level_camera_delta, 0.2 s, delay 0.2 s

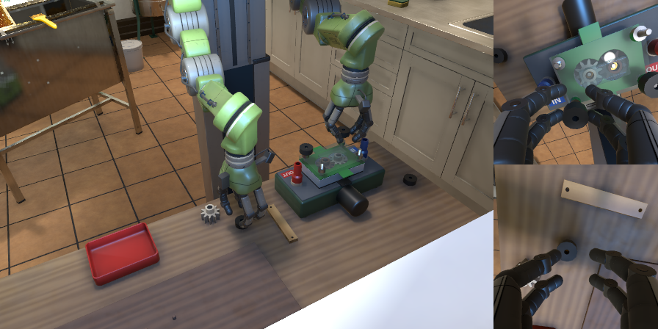R -31 626 625, -1 100 0, 64 0 -77, 33, tips 18 -25 147, 18 25 147, -18 25 147, -18 -25 147. L 231 540 808, 0 100 0, -100 0 -10, 22, tips 18 19 147, 18 -19 147, -18 -22 147, -18 22 147. Base. Camera 1548, -2 61 79, 100 3 0

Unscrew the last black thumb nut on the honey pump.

R530456528500517500501t501499500i500500500m500500500r500500499 L537482533500518500501t500501500i500500500m500514496r500487495 B500500500
